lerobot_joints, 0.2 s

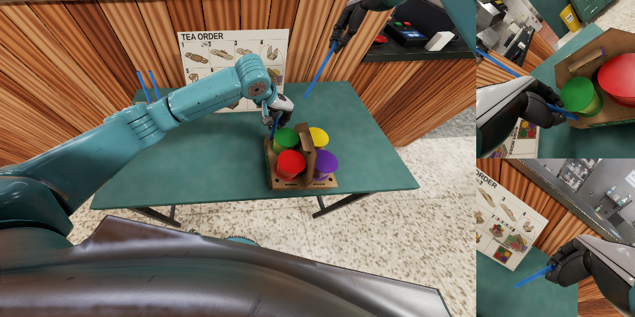R joints 99 22 -66 55 69 -72 21, 704 -165 306, -1 11 -99, 98 19 2, 6, tips 15 35 125, 24 57 126, 6 55 125. L joints 70 13 -64 91 49 -72 13, 533 -36 129, 4 5 -100, -61 79 1, 11, tips 15 -34 125, 24 -60 125, 7 -59 125. Torso joints 274. Base. Camera 147 13 532, 50 10 -86, 20 -98 0
{"right_j1.pos": 99.4, "right_j2.pos": 22.3, "right_j3.pos": -65.7, "right_j4.pos": 55.0, "right_j5.pos": 68.6, "right_j6.pos": -72.5, "right_j7.pos": 21.4, "right_grip.pos": 6, "right_thumb_x.pos": 15.2, "right_thumb_y.pos": 35.2, "right_thumb_z.pos": 124.7, "right_index_x.pos": 24.0, "right_index_y.pos": 57.4, "right_index_z.pos": 125.9, "right_middle_x.pos": 6.3, "right_middle_y.pos": 55.4, "right_middle_z.pos": 124.9, "left_j1.pos": 69.7, "left_j2.pos": 13.4, "left_j3.pos": -63.8, "left_j4.pos": 91.1, "left_j5.pos": 49.1, "left_j6.pos": -72.4, "left_j7.pos": 13.0, "left_grip.pos": 11, "left_thumb_x.pos": 14.8, "left_thumb_y.pos": -33.8, "left_thumb_z.pos": 125.0, "left_index_x.pos": 24.1, "left_index_y.pos": -60.2, "left_index_z.pos": 125.5, "left_middle_x.pos": 6.6, "left_middle_y.pos": -59.2, "left_middle_z.pos": 125.1, "t1.pos": 273.9, "forward.pos": 0.0, "left.pos": 0.0, "turn_left.pos": 0.0}

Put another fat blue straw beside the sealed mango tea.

{"right_j1.pos": 98.0, "right_j2.pos": 28.0, "right_j3.pos": -62.9, "right_j4.pos": 55.3, "right_j5.pos": 72.2, "right_j6.pos": -74.7, "right_j7.pos": 14.7, "right_grip.pos": 4, "right_thumb_x.pos": 15.3, "right_thumb_y.pos": 36.7, "right_thumb_z.pos": 123.8, "right_index_x.pos": 23.1, "right_index_y.pos": 54.8, "right_index_z.pos": 124.8, "right_middle_x.pos": 6.3, "right_middle_y.pos": 55.5, "right_middle_z.pos": 124.9, "left_j1.pos": 69.8, "left_j2.pos": 13.2, "left_j3.pos": -63.9, "left_j4.pos": 90.9, "left_j5.pos": 49.1, "left_j6.pos": -72.4, "left_j7.pos": 13.0, "left_grip.pos": 28, "left_thumb_x.pos": 14.8, "left_thumb_y.pos": -23.8, "left_thumb_z.pos": 124.0, "left_index_x.pos": 24.1, "left_index_y.pos": -70.2, "left_index_z.pos": 125.5, "left_middle_x.pos": 6.6, "left_middle_y.pos": -69.2, "left_middle_z.pos": 125.1, "t1.pos": 274.0, "forward.pos": 0.1, "left.pos": 0.0, "turn_left.pos": 0.0}
